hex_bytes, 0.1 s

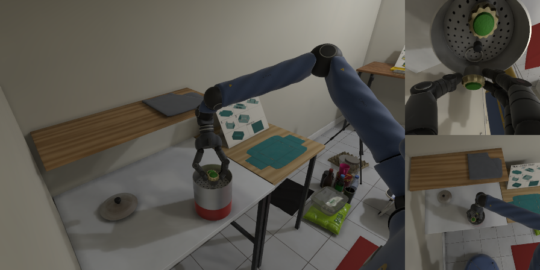R 20 630 777, 10 83 -54, 99 -1 17, 41, tips 0 -32 176, 15 30 177, -15 33 178. Base. Camera 851, -2 49 87, 100 3 0

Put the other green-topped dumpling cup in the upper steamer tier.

86180A8778097FF80BD42800800800800800800800800800800800800
